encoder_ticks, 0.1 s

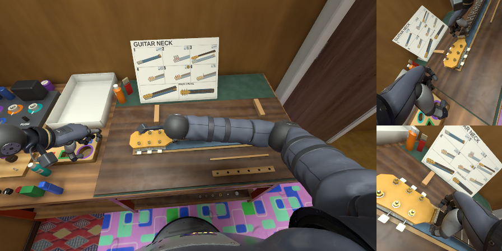R joints 52 20 -79 107 18 -92 83, 494 -12 928, 0 1 -100, 100 -8 0, 36, tips 15 12 124, 15 82 125, 6 43 74, -10 40 64, -21 39 59. L joints 70 82 -89 123 74 -39 6, 436 281 994, 0 0 -100, -77 63 0, 37, tips 15 -11 112, 15 -82 113, 6 -43 74, -10 -41 66, -21 -39 60. Torso joints 790. Base. Head -9 54. Camera 122 -11 1493, 58 -9 -81, -16 -99 0
2639,2281,1153,3261,2255,1002,2987,36,15,12,124,15,82,125,6,43,74,-10,40,64,-21,39,59,2845,2981,1031,3451,2885,1608,2112,37,15,-11,112,15,-82,113,6,-43,74,-10,-41,66,-21,-39,60,790,0,0,2048,1946,2663

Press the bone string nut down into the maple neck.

2641,2281,1155,3263,2257,999,2987,36,15,12,125,15,82,125,6,43,74,-10,40,66,-21,39,59,2845,2981,1031,3451,2885,1608,2112,36,15,-11,112,15,-82,113,6,-43,73,-10,-41,65,-21,-39,60,790,0,0,2048,1946,2663
